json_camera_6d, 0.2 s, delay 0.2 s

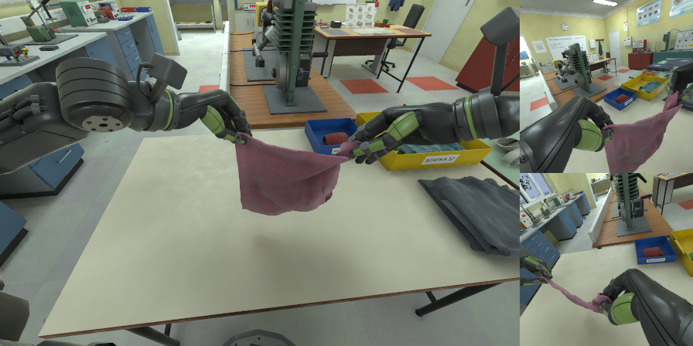R 173 -40 366, -75 55 37, 3 -53 85, 0, tips 16 45 122, 21 59 125, 4 57 124, -12 53 122, -28 56 109. L -35 -68 395, 57 55 61, -28 83 -48, 0, tips 17 -44 123, 22 -58 126, 4 -56 125, -12 -52 122, -28 -54 109. Base. Head 10 44. Camera 529, 0 -72 -70
{"right": {"position": [0.173, -0.040, 0.366], "rotation": [-0.662, -0.646, -0.381, 0.029, -0.530, 0.848], "gripper": 0.000, "thumb": [0.016, 0.045, 0.122], "index": [0.021, 0.059, 0.125], "middle": [0.004, 0.057, 0.124], "ring": [-0.012, 0.053, 0.122], "little": [-0.028, 0.056, 0.109]}, "left": {"position": [-0.035, -0.068, 0.395], "rotation": [0.771, -0.104, -0.628, -0.283, 0.828, -0.485], "gripper": 0.000, "thumb": [0.017, -0.044, 0.123], "index": [0.022, -0.058, 0.126], "middle": [0.004, -0.056, 0.125], "ring": [-0.012, -0.052, 0.122], "little": [-0.028, -0.054, 0.109]}, "base": [0.000, 0.000, 0.000], "head": [0.174, 0.768]}

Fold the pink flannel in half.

{"right": {"position": [0.173, -0.037, 0.369], "rotation": [-0.657, -0.654, -0.376, 0.037, -0.525, 0.850], "gripper": 0.000, "thumb": [0.017, 0.055, 0.117], "index": [0.020, 0.049, 0.122], "middle": [0.004, 0.056, 0.123], "ring": [-0.012, 0.053, 0.122], "little": [-0.028, 0.056, 0.109]}, "left": {"position": [-0.035, -0.065, 0.398], "rotation": [0.771, -0.104, -0.628, -0.283, 0.828, -0.484], "gripper": 0.000, "thumb": [0.017, -0.056, 0.117], "index": [0.021, -0.047, 0.122], "middle": [0.005, -0.053, 0.123], "ring": [-0.012, -0.052, 0.122], "little": [-0.028, -0.054, 0.109]}, "base": [0.000, 0.000, 0.000], "head": [0.176, 0.768]}
